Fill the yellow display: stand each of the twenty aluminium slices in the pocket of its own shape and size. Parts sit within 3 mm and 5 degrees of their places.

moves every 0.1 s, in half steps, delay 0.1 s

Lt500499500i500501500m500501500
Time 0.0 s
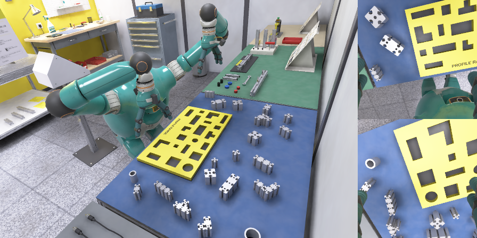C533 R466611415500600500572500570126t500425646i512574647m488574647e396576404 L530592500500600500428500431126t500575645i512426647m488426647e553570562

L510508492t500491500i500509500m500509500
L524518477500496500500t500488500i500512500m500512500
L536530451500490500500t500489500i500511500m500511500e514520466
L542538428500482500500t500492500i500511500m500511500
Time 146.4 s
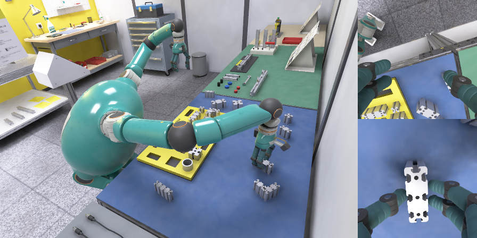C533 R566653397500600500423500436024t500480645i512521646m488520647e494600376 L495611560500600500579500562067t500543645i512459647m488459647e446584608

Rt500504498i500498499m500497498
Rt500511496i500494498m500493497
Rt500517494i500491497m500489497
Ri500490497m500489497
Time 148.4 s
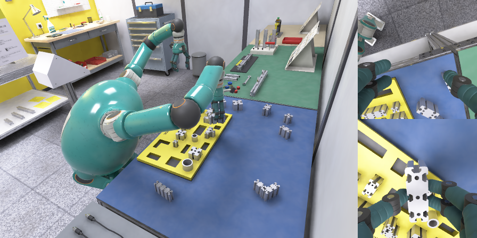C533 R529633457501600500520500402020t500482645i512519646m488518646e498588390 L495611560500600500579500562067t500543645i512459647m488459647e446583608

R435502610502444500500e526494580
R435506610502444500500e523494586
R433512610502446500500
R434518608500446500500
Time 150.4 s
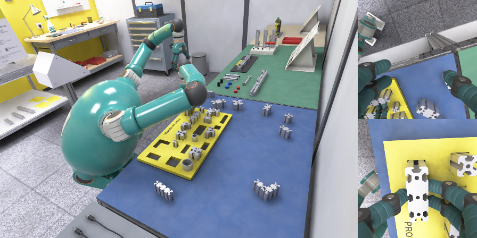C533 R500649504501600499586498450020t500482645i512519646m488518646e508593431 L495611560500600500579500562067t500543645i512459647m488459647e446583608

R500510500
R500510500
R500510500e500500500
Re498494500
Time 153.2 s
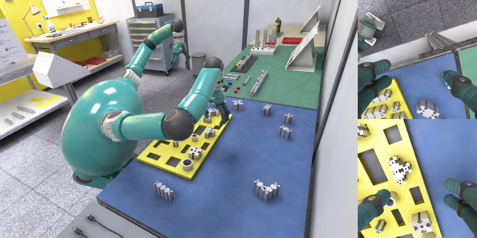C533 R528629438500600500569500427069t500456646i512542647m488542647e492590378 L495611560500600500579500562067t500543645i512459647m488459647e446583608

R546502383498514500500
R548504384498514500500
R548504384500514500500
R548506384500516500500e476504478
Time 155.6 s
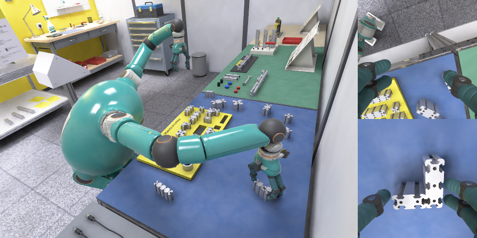C533 R557654369500600500544500410069t500456646i512542647m488542647e483602363 L495611560500600500579500562067t500543645i512459647m488459647e446584608

Rt500507500i500494500m500494500
Rt500505500i500496500m500496500
Ri500497500m500497500
Rt500505500i500495500m500495500
hold
Rt500502500i500498500m500498500
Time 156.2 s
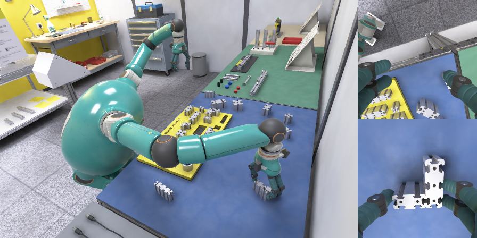C533 R557653369500600500544500410056t500463646i512536647m488536647e483602363 L495611560500600500579500562067t500543645i512459647m488459647e446584608

Rt500508498i500494499m500494499
Rt500514497i500490498m500490498
Rt500516496i500488498m500488498
R500496500t500517497i500487498m500487498
R500482500
R499464506500502500500
R486448525500512500500
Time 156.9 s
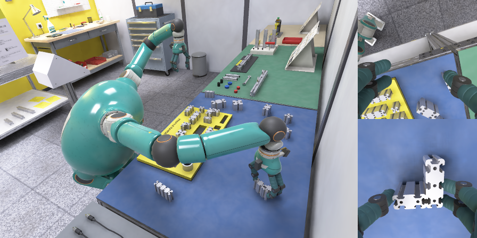C533 R557651369500600500544500410055t500464645i512536646m488536647e483602363 L495611560500600500579500562067t500543645i512459647m488459647e446584608

R474438549500522500500
R458440574500534500500
R447448594500542500500
R442458606502548500500
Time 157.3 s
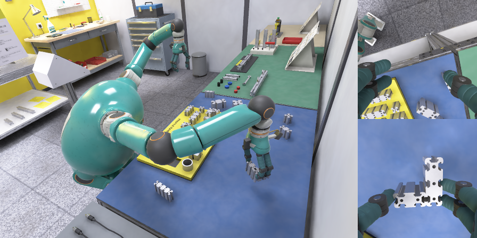C533 R548637384501600500521500402055t500464646i512536646m488536647e479597362 L495611560500600500579500562067t500543645i512459647m488459647e446584608

R439466611502550500500
R439474613501550502500e499480506
R439478613501550502500
R438480615502550500500
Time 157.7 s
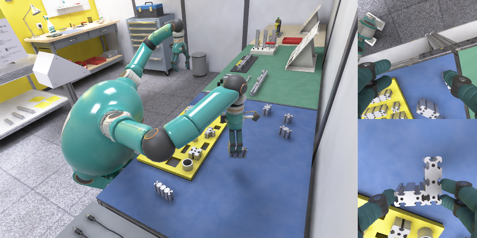C533 R537632404501600500489500401055t500464646i512536646m488536647e478594362 L495611560500600500579500562067t500543645i512459647m488459647e446584608

R439484613502550500500
R438486615501550502500
R438488615503550503500e532474540
R436490614504552501500e530468546
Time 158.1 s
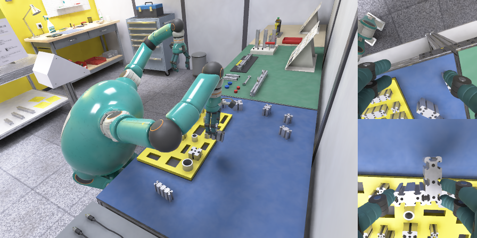C533 R521628432501600500449500414055t500464646i512536646m488536647e484589369 L495611560500600500579500562067t500543645i512459647m488459647e446583608

R436490614501552502500e536466558
R436492614501550502500
R438494615501550502500
R437496612501552502500
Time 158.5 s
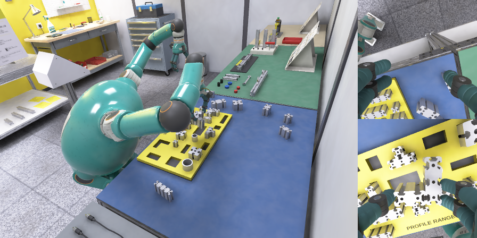C533 R507626456500600499421500439055t500464646i512536646m488536647e492582384 L495611560500600500579500562067t500543645i512459647m488459647e446583608

R437498612502552500500e526458590
R437502612502552500500e518456599
R439504611501550502500e520472605
R446508598501544502500e522492598
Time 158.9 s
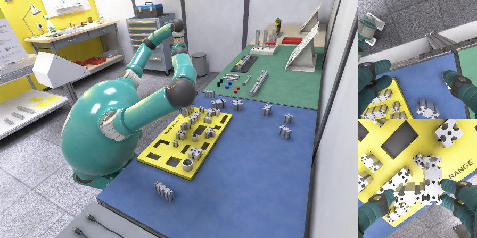C533 R495627477501600499405500469055t500464646i512536646m488536647e496575400 L495611560500600500579500562067t500543645i512459647m488459647e446583608

R456514580502536500500
R475522545502522500500
R492526517
R500518500
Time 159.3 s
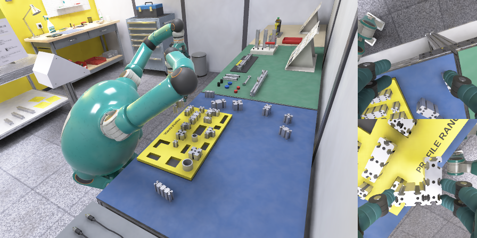C533 R487631491500600500400500490055t500464646i512536646m488536647e499574417 L495611560500600500579500562067t500543645i512459647m488459647e446584608

hold
hold
hold
B500500497
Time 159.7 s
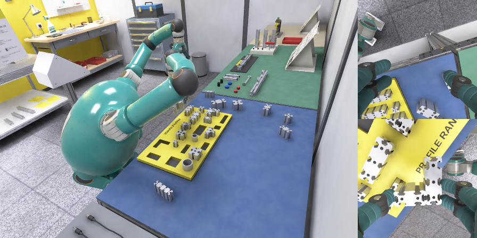C533 R487632491500600500400500490055t500464646i512536646m488536647e500574417 L495611560500600500579500562067t500543645i512459647m488459647e446584608

B498501488
B496502475
B495503462
B494504450
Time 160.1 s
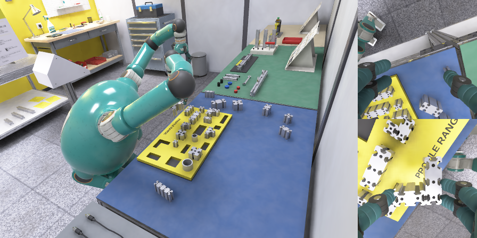C533 R486632487500600500400500495055t500464646i512536646m488536647e496574414 L498611556500600500582500558067t500543645i512459647m488459647e450584606

B492504441
B491505434
B491506428
B490506425
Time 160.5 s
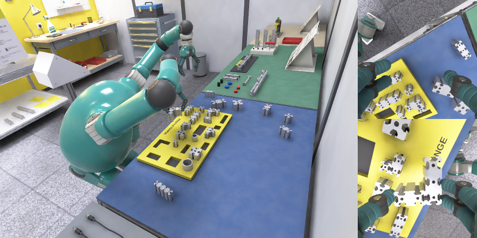C533 R482632470500600500401500516055t500464646i512536646m488536647e475574395 L508611534500600500592500539067t500543645i512459647m488459647e473584594

B490506424
B490506426
B491505431
B492505438
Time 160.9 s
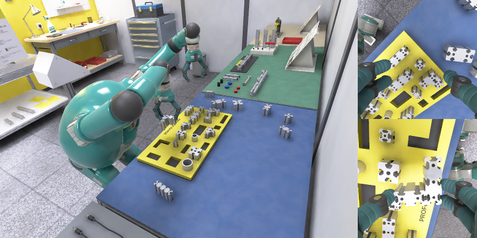C533 R474632454500600500407500538055t500464646i512536646m488536647e450574382 L513611511500600500598500518067t500543645i512459647m488459647e493583576

B493504445
B494503456
B496502468
B498502481
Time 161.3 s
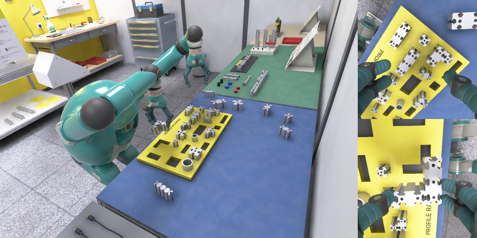C533 R467632445500600500413500549055t500464646i512536646m488536647e436574378 L514611497500600500600500505067t500543645i512459647m488459647e501584565

hold
hold
hold
hold
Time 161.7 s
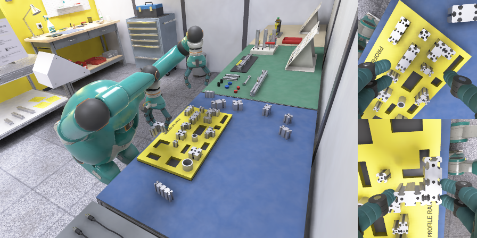C533 R466632444500600500414500551055t500464646i512536646m488536647e432574377 L514611495500600500600500503067t500543645i512459647m488459647e503584562

hold
R502512499
R505528497
R505546497
R502556499
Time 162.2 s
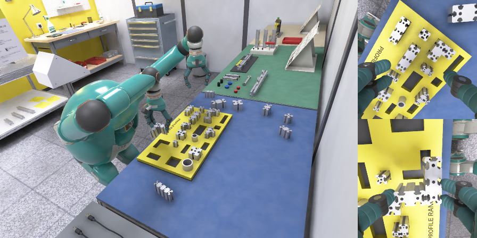C533 R467636444500600500414500551055t500464646i512536646m488536647e434577376 L514611495500600500600500503067t500543645i512459647m488459647e503584562

R500548500
R500532502
R500514502
R500504500
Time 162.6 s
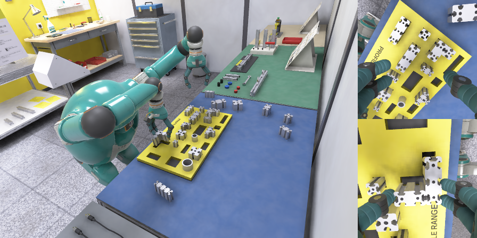C533 R467645444500600500414500551055t500464646i512536646m488536647e435580376 L514611495500600500600500503067t500543645i512459647m488459647e503584562

hold
hold
R500496500
R500492500500500502500
R500494500495500505500
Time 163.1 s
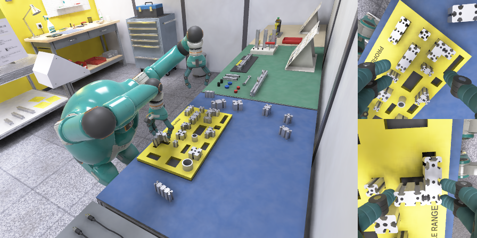C533 R467645444500600500414500551055t500464646i512536646m488536647e436580376 L514611495500600500600500503067t500543645i512459647m488459647e503584562

R500500502488498507500
R501502502485500511500
R501502502487500511500
R500502500492500506500
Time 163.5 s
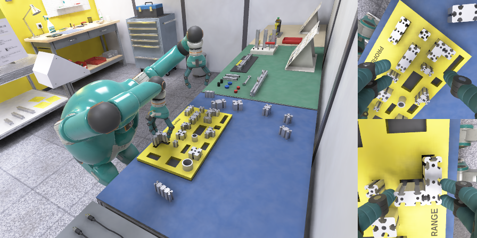C533 R467645444493599491414498551055t500464646i512536646m488536647e439579382 L514611495500600500600500503067t500543645i512459647m488459647e503584562

hold
hold
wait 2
R500504500
R502510500498500500500
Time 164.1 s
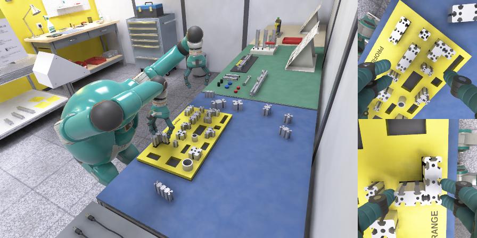C533 R467645444492599489414499551055t500464646i512536646m488536647e440579382 L514611495500600500600500503067t500543645i512459647m488459647e503584562

R502512500
R500512502
R498510501
R500510500
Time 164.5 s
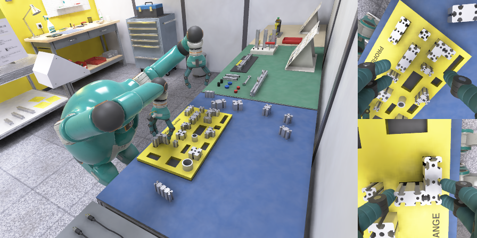C533 R467648444492599488414499551055t500464646i512536646m488536647e441580383 L514611495500600500600500503067t500543645i512459647m488459647e503584562

R500510500
R500512500
R500512500
R500510500
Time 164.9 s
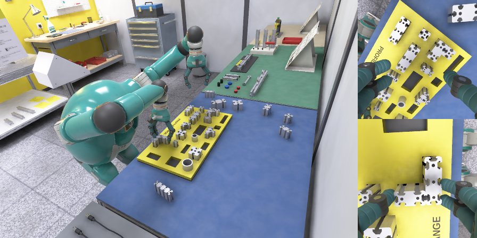C533 R467650444492599488414499551055t500464646i512536646m488536647e441581383 L514611495500600500600500503067t500543645i512459647m488459647e503584562

hold
hold
R500500500
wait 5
R500500500t500510498i500492499m500492499 L512506517500498500500t500493500i500507500m500507500
R500498500t500502500i500499500m500499500 L529514534500494500500t500488500i500512500m500512500
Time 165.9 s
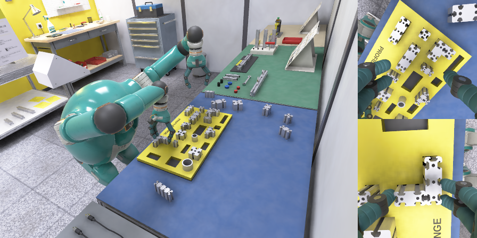C533 R467651444492599489414499551055t500464646i512536646m488536647e442582383 L514611495500600500600500503066t500542645i512459647m488459647e503584563

Rt500499500i500501500m500501500 L553520545500488500500t500488500i500512500m500512500
R500494500t500498500i500503500m500502500 L573520548500480500500t500488500i500512500m500512500
R500484500t500497500i500503500m500503500 L589520550500472500500t500498500i500502500m500502500
R500470500t500495500i500505500m500505500 L599522552500464498500t500493498i500506499m500506499
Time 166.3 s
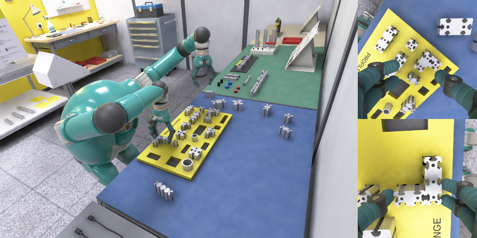C533 R467650444492599488414499551059t500462646i512538647m488538647e441581383 L527615505499600500599501514038t500528646i512473647m488473647e502589568

R500446498i500503500m500503500 L599524560500456498500t500498500i500501500m500501500
R498422491500504500500m500502500 L591524567502448499500t500494499i500505499m500505499
R489402479500512498500 L571528580502438499500t500499501i500502501m500502501
R476394463503520497500 L545532595500434498500t500497500i500503500m500503500
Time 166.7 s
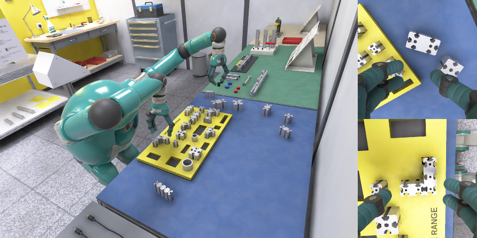C533 R467639443492599489415499552067t500458646i512541647m488541647e438577382 L545619516499600500590501543032t500525645i512475646m488475646e502591569

R461400446503530495500 L511536603500434498500t500491497i500507498m500507498
R451414429504538493500 L478538602500438498500t500501500i500501500m500501500
R442436414504542493500 L454542592500446498500t500503501
R436454405506544493500e398514427 L440546582500456500500e426536571
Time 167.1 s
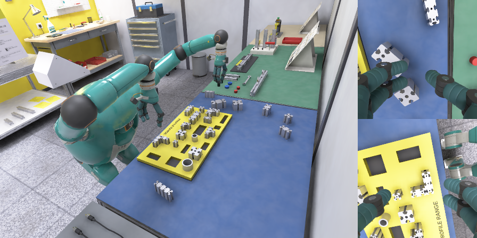C533 R459618432495600493428501569067t500457646i512541647m488541647e423569373 L549627538500600499560501580022t500519644i512480645m488480645e493596581

R434472398505544495500 L443554567500466500500e429530557
R432484396505542497500 L453560551500476500500m500499500e436524545
R436494405503532497500 L471552528502486500500
R444500417502524499500 L489542510
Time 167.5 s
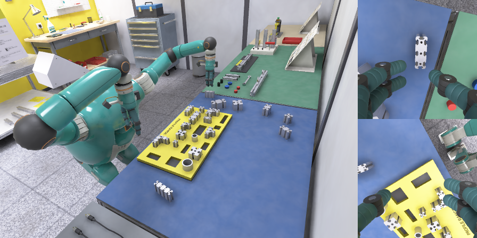C533 R445610410499600499453501588067t500457646i512541647m488541647e398573357 L537639553501600500536500593028t500523645i512478647m488478647e478602594

R458502435500514500500 L500524502
R473502457500506500500 L500508500
R487502478
hold
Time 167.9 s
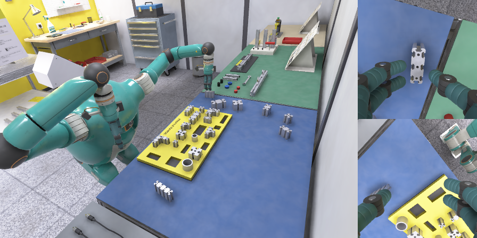C533 R435611396500600501464500593067t500457646i512541647m488541647e381581351 L536644554500600500534500594029t500523645i512478647m488478647e475603595

hold
hold
L502520500500502500500
L502540500500504500500
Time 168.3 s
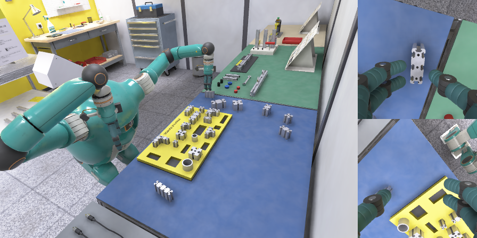C533 R435611395500600500464500593067t500457646i512541647m488541647e381580351 L536644554500600500534500594029t500523645i512478647m488478647e475603595

L500544500
L500534500
L500518500
L500506500
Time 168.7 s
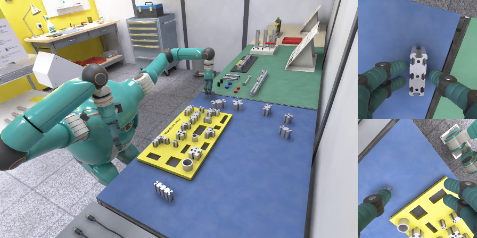C533 R435611395500600500464500593067t500457646i512541647m488541647e381580351 L536653554500600500536500593029t500523645i512478647m488478647e474603596

hold
hold
Lt500492500i500508500m500508500
Lt500498500i500501500m500501500
Lt500493498i500505499m500505499
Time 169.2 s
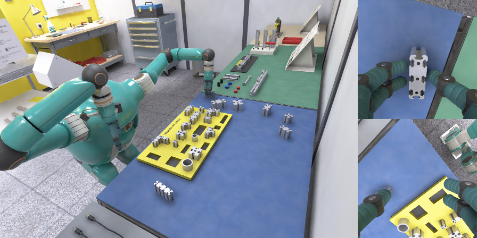C533 R435611395500600500464500593067t500457646i512541647m488541647e381580351 L536653554500600500536500593021t500519645i512482647m488481647e474603596

Lt500495500i500505500m500505500
Lt500496500i500504500m500504500
Lt500501500i500501500m500501500
Lt500494497i500504498m500504498
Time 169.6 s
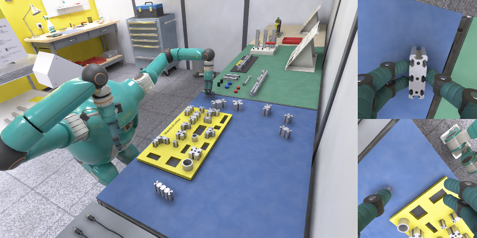C533 R435611395500600500464500593067t500457646i512541647m488541647e381580351 L536653554500600500536500593017t500518646i512483647m488483647e474603596

Lt500488495i500508497m500508497
Lt500486494i500510496m500509496
hold
L500492500t500487495i500511496m500510496
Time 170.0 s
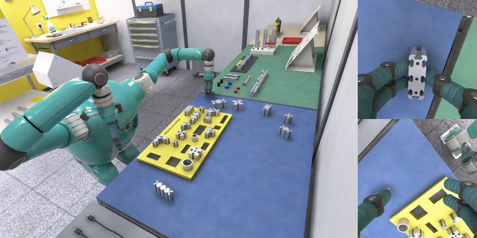C533 R435611395500600500464500593067t500457646i512541647m488541647e381580351 L536653554500600500536500593015t500516644i512484646m488484646e474603596

L500476500
L494462482500508500500e512502495
L484456453500518500500e521502490
L475456424500530500500e531494483
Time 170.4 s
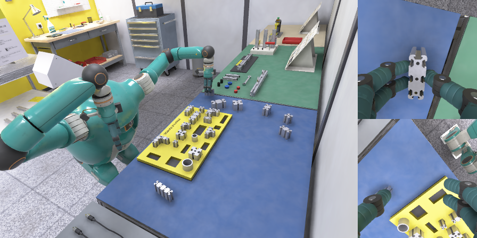C533 R435611395500600500464500593067t500457646i512541647m488541647e382580351 L535648551500600500539500592015t500516644i512484646m488484646e475603595

L467462404500538502500e541486475
L462470392500544502500e549482466
L459476386500546500500e553476459
L459482386500544500500
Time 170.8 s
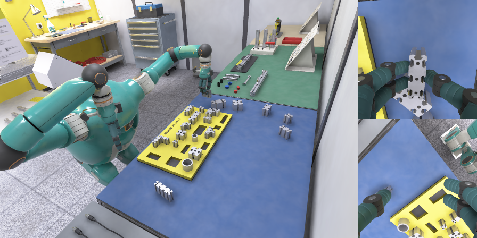C533 R435611395500600500464500593067t500457646i512541647m488541647e381580351 L528640530500600500565500576015t500516644i512484646m488484646e483601590

L459484386500544502500
L459486386498546501500
L461488388498546501500
L461490388500546500500e555466416
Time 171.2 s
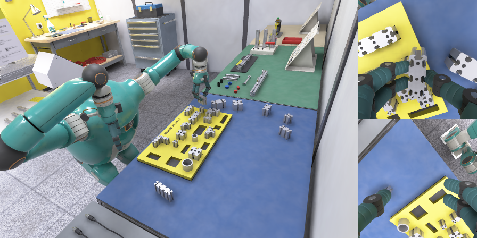C533 R435611395500600500464500593067t500457646i512541647m488541647e382580351 L519637505500600500586500550015t500516644i512484646m488484646e496595578

L459492386500546500500e551464407
L460492384498546500500e544466399
L459496386498546501500
L461498386498544500500
